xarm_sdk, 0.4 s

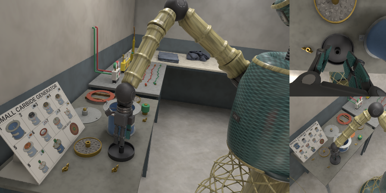R 707 -12 85, 1 0 -100, -44 -90 0, 48. Camera 699 770 660, -9 -91 -41, -99 5 10
arm.set_servo_cartesian([706.5, -12.0, 85.0, -180.0, -0.4, -26.2])
arm.set_gripper_position(363)

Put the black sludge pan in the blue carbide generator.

arm.set_servo_cartesian([706.4, -11.5, 51.8, -180.0, -0.4, -26.2])
